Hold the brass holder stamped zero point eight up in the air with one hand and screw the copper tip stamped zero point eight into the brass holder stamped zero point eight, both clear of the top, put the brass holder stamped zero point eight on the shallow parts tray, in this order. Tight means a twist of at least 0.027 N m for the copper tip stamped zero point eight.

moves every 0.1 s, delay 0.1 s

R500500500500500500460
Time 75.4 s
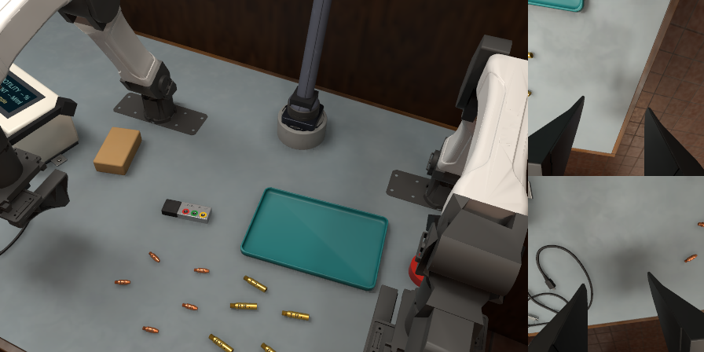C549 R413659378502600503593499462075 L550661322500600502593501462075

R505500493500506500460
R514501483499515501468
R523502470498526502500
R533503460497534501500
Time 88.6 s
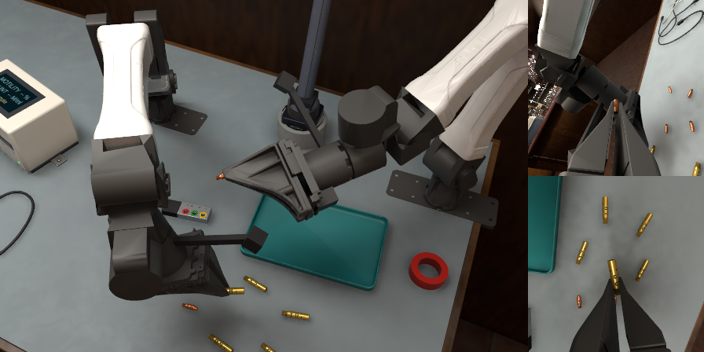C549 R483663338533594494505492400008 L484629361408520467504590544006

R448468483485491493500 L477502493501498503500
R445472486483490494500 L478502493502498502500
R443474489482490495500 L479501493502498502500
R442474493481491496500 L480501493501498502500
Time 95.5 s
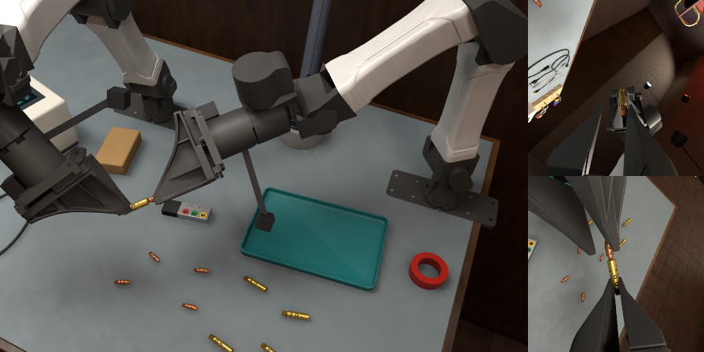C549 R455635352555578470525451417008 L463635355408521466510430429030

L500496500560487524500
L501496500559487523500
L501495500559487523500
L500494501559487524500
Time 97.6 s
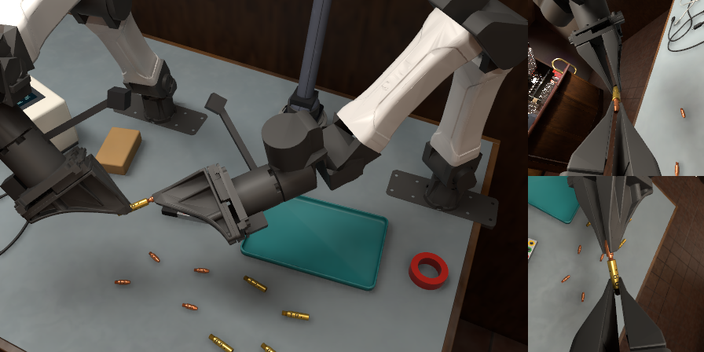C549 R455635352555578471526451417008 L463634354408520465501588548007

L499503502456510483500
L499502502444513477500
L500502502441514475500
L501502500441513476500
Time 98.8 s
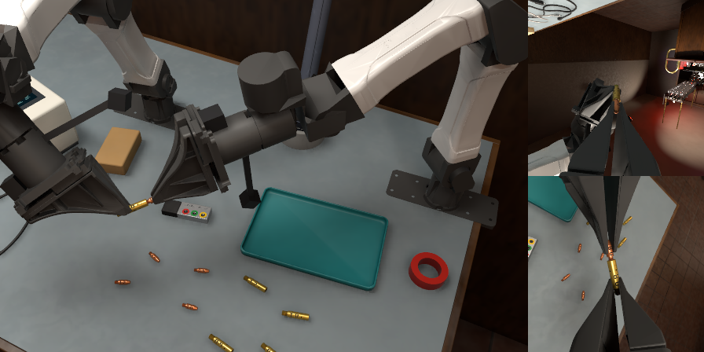C549 R455635352554579471526451417008 L462633354408519466528472408006

L501503499440512476500
L501502499441512477500
L501502498440512477500
L501501498440512477500
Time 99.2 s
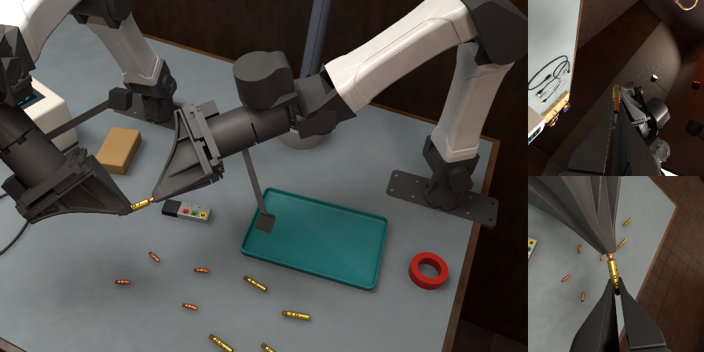C549 R456635352555578471526451417008 L462633355408519467496409458006

L501501498443511478500
L501501500463507486500
L501500501487502496520
L501500500519495507500
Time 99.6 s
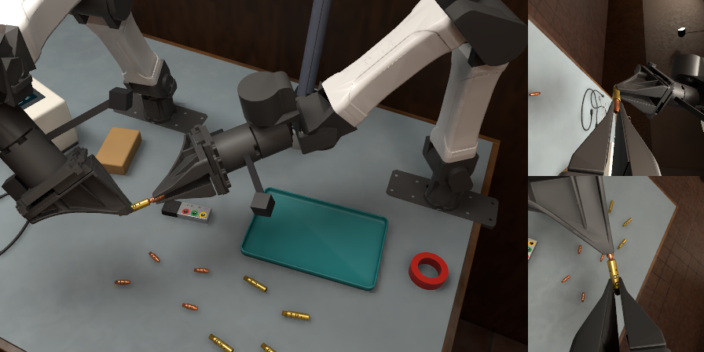C549 R456635352555578471526451417008 L462634354408520467470409529006

L501501498543490516500
L500500499556487522500
L500496501559486524500
L499495502560487524500
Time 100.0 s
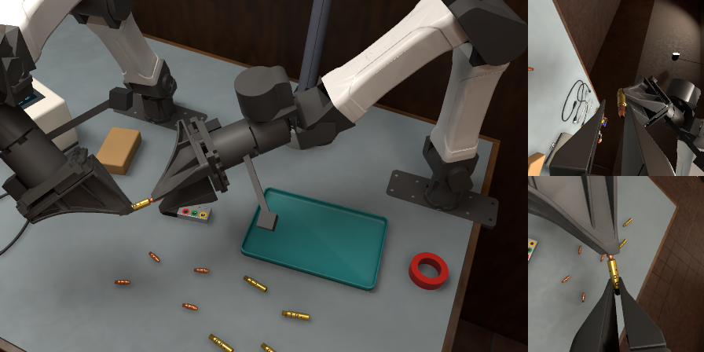C549 R456635352555578471526451417008 L463635354408521466484403483026

L499494501560487524500
L501496499560486524500
L501496499560486524500
L500496500559487523500
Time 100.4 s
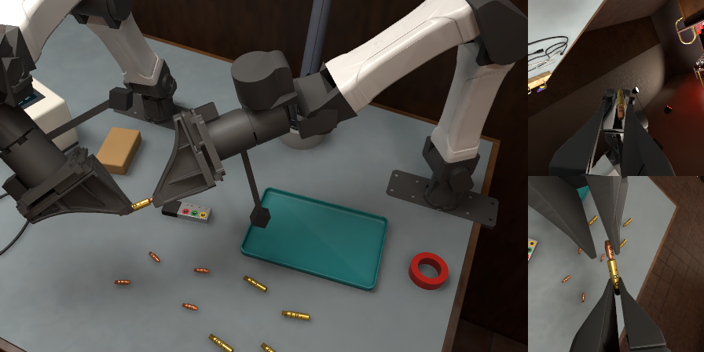C549 R456635352555578471526451417008 L462635354408520466519448417026

L500496500559487523500
L500495500559487524500
L501495500559487524500
L501497500559487524500
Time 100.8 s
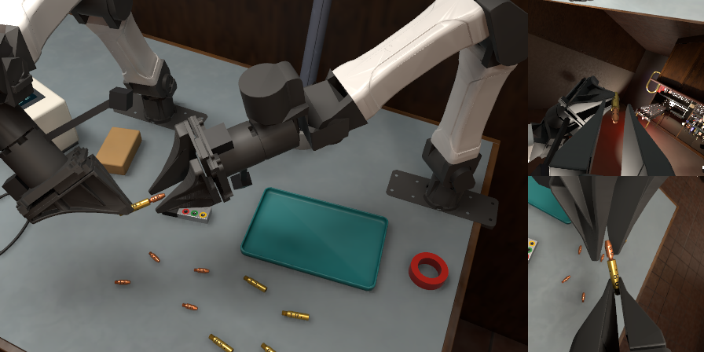C549 R456635352555578471526451417008 L462635354408521466539532414026

L501499500560487523500
L500500500560487523500
L500501500560487523500
L501503500561487523500
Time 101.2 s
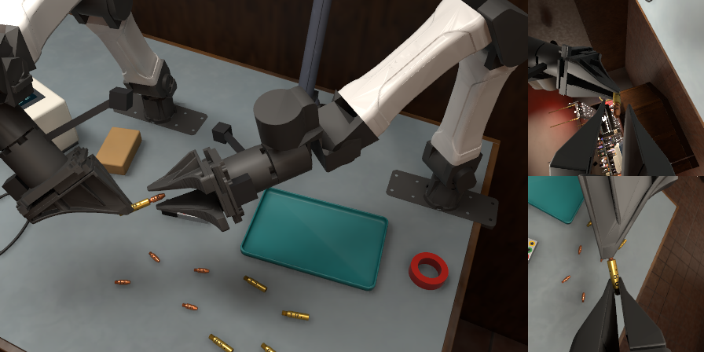C549 R456635352555578471526451417008 L462633354408519465529592474026

L501503499556488521500
L501503498537492514500
L501502498516497506500
hold
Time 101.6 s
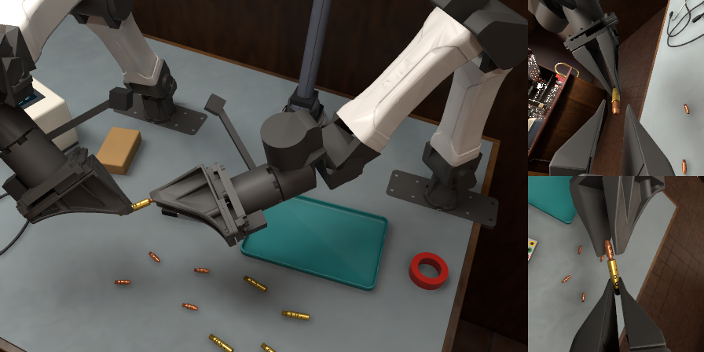C549 R456635352555578471526451417008 L462634354408520465502589545026

L499502501
L499502501500500500481
hold
hold
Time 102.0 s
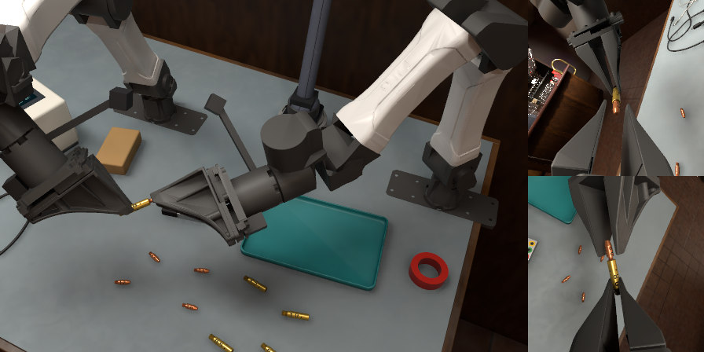C549 R456635352555578471526451417008 L462634354408520466501588548013

hold
L500502500497501498500
L500502500478505491497
L499502502456510483500
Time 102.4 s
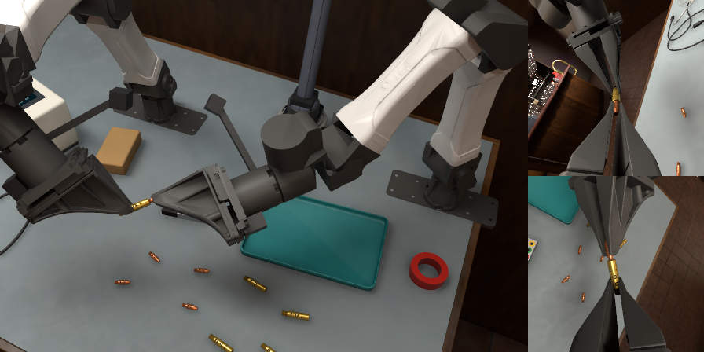C549 R456635352555579471526451417008 L462634354408520465502590544006

L499502502444513478500
L499502502441513476500
L500502499440513476500
L500502500440513476500
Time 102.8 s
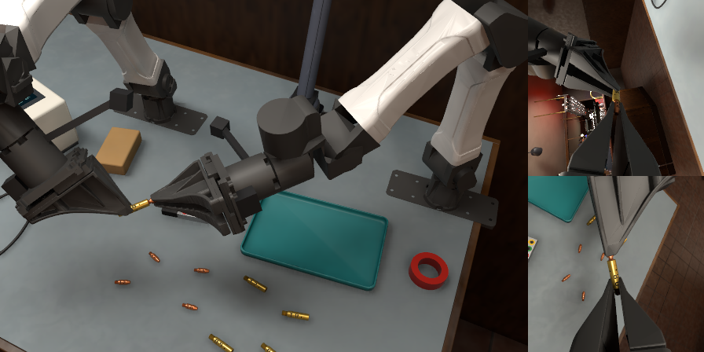C549 R455635352554579471526451417008 L462634354408519466530590469006

L500502500441512476500
L500502500440512476500
L500502500441512476500
L500502500441512476500
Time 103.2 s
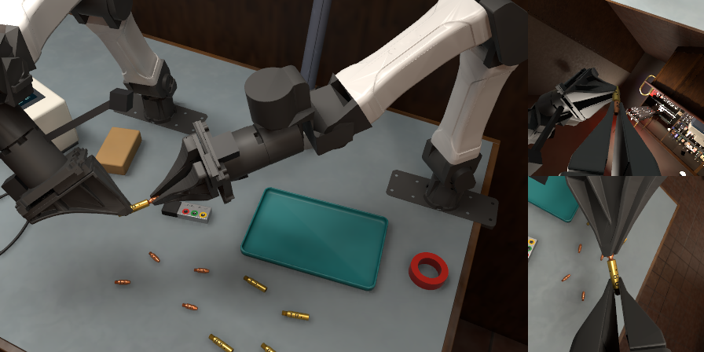C549 R455635352554579471526451417008 L462634354408518466538526411006

L500502500440512475500
L501502500440512476500
L501501500440512476500
L501501500440512476500
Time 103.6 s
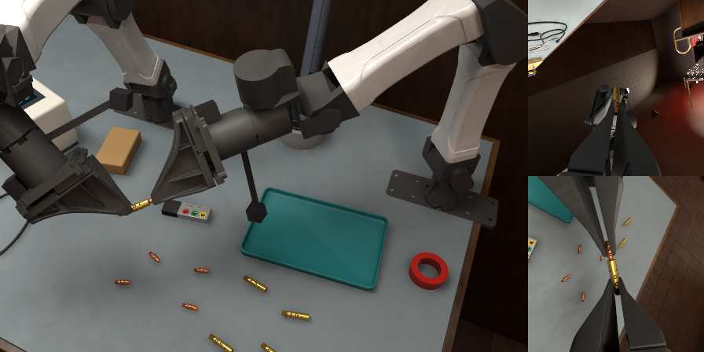C549 R456635352554579471526451417008 L462634354408519466518443420006

L500501500440512476500
L500501499441512477500
L501501499440513477500
L501501500444512479500
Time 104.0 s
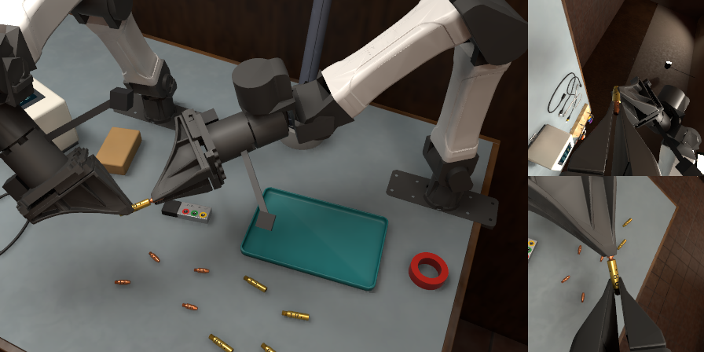C549 R456635352555578471526451417008 L462634354408520466483402488006

L500500502463508486500
L500500501488502496520
L500501501519496508500
L501501499543490517500
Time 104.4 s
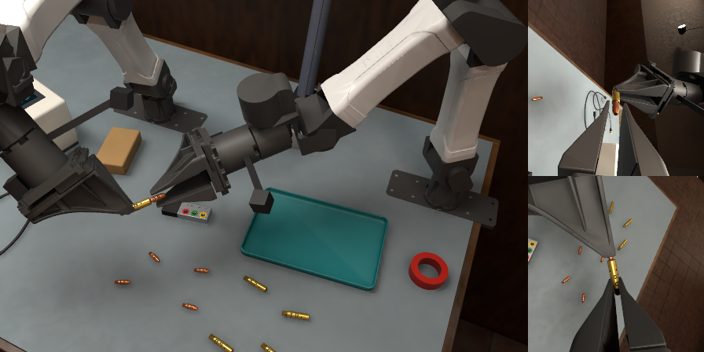C549 R456635352555578471526451417008 L462634354408520466470409528026

L500499499556487521500
L499496501559487523500
L499494502559487524500
L500495501559487525500
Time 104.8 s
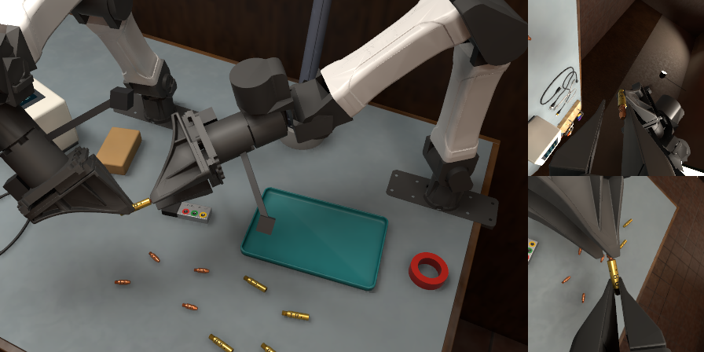C549 R456635352555578471526451417008 L462635354408521466497412453026

L501496499559486524500
L501497499559487523500
L500496500559487523500
L500495500559487524500
